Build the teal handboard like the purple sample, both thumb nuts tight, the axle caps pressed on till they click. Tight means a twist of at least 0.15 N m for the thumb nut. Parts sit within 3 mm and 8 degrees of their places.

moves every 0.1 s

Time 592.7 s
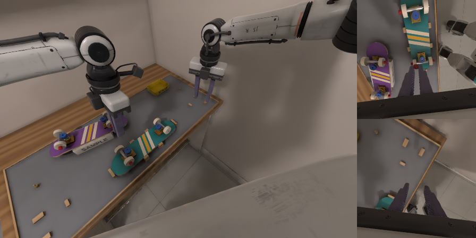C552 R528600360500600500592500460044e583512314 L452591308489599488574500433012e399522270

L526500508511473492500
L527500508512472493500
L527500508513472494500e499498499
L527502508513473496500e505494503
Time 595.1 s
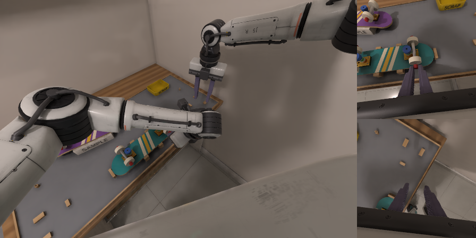C552 R528600360500600500592500460044e583512314 L493618323458582539569500572012e450540285

hold
L500500500
hold
hold
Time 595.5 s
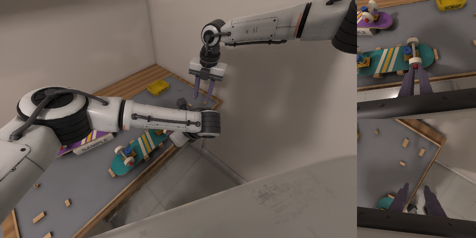C552 R528600360500600500592500460044e583512314 L492618324458582539569500572012e450540285

hold
hold
hold
hold
L499500500
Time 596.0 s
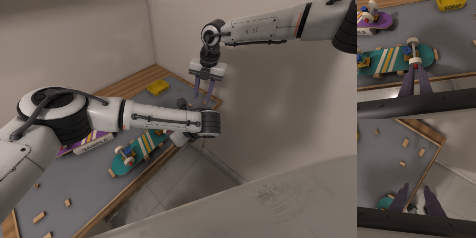C552 R528600360500600500592500460044e583512314 L492618324458582539569500572012e450540285

L497500503
L495500505
L496500504
hold
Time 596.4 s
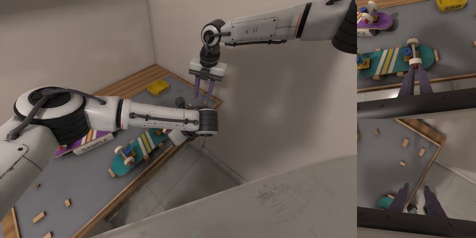C552 R528600360500600500592500460044e583512314 L491618325459582539569500572012e448540285

hold
hold
hold
hold
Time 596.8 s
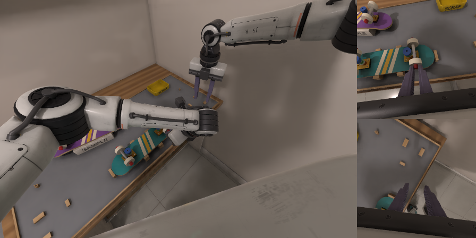C552 R528600360500600500592500460044e583512314 L491618325459582539569500572012e448540285

hold
hold
L500500500
L502500498
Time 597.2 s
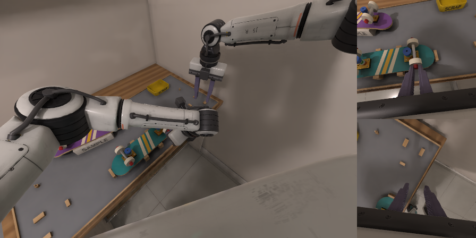C552 R528600360500600500592500460044e583512314 L491618325458582539569500573012e449540285

hold
hold
L501500499
hold
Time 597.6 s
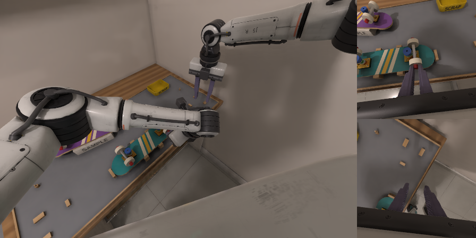C552 R528600360500600500592500460044e583512314 L491618324458582539569500573012e449540285

hold
hold
hold
hold
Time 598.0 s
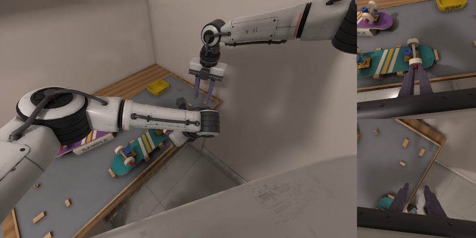C552 R528600360500600500592500460044e583512314 L492618324458582539569500573012e449540285

hold
hold
hold
hold
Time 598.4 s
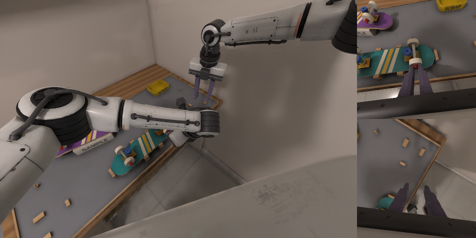C552 R528600360500600500592500460044e583512314 L492618324458582539569500573012e449540285

hold
hold
hold
hold
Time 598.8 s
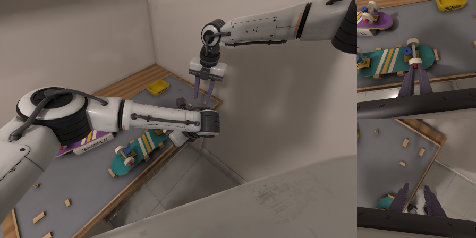C552 R528600360500600500592500460044e583512314 L492618324458582539569500573012e449540285

hold
hold
hold
hold
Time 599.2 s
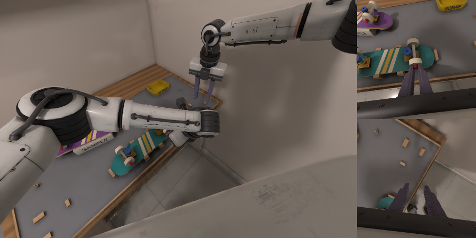C552 R528600360500600500592500460044e583512314 L492618324458582539569500573012e449540285

hold
hold
hold
hold
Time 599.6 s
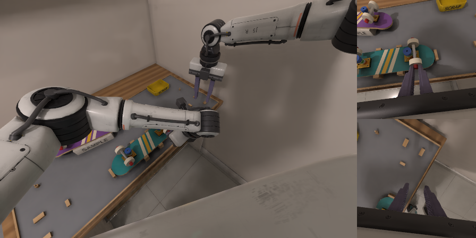C552 R528600360500600500592500460044e583512314 L492618324458582539569500573012e449540285

hold
hold
hold
hold
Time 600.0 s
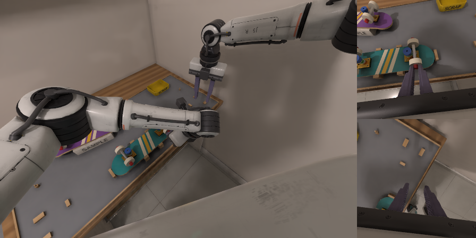C552 R528600360500600500592500460044e583512314 L492618324458582539569500573012e449540285

hold
hold
hold
L500500500500500500515
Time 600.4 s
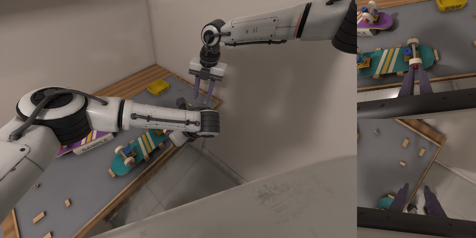C552 R528600360500600500592500460044e583512314 L492618324458582539569500573012e449540285

L500500500500500500509
hold
hold
hold
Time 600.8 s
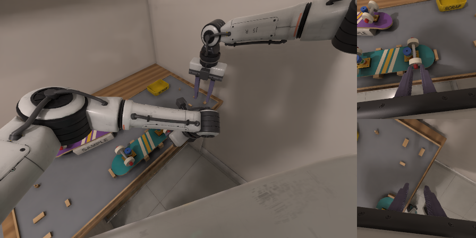C552 R528600360500600500592500460044e583512314 L492618324458582539569500573021e449540285

L500500500
hold
L504493496
L507484492
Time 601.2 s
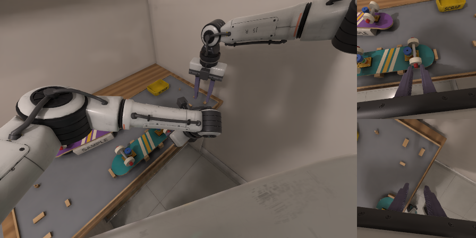C552 R528600360500600500592500460044e583512314 L493616323458582539569500573021e450540285

L502473491498500497500
L492464491495500495540e475479502
Re500502500 L482460491492500493540e463476501
Re500504500 L476459493491499491540e455477497
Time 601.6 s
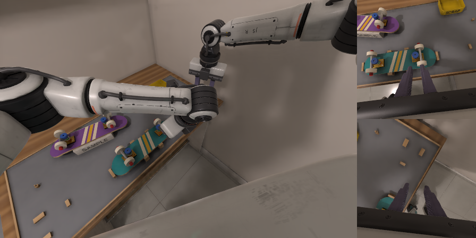C552 R528600360501600500592500460044e583512314 L488600319466588532569500572033e440531285

L473459494491499490540e455472493
L474461494491500491536e459471490
L481476495492500494500e470484491
L488494497495500496500e484498495
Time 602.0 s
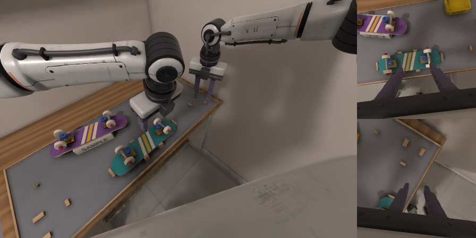C552 R528600360500600500592500460044e584512314 L479587317477595522569500572080e423521282

Le493502498
L498501500
hold
hold
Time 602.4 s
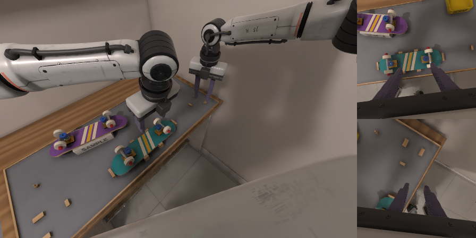C552 R528600360500600500592500460044e584512314 L478587316478595521569500572080e420522281

hold
hold
hold
hold
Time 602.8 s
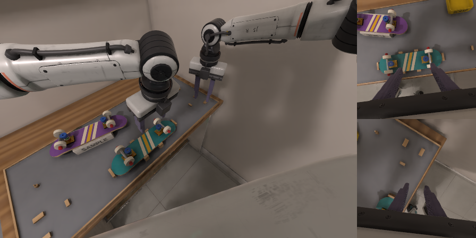C552 R528600360500600500592500460044e584512314 L478587316478595521569500572080e421522281

done
